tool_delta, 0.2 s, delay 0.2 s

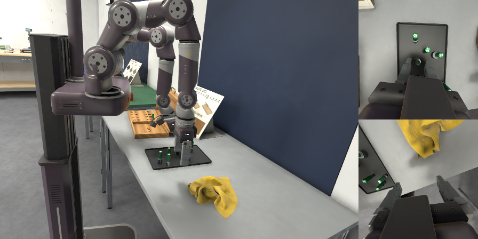R 44 410 753, -1 100 0, 23 0 -97, 94. L 40 472 1030, 41 91 9, 20 1 -98, 36. Base. Camera 562, 3 34 94, 100 -9 0

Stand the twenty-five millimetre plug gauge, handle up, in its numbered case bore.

R500500500 L483501533501501500464 B500500500
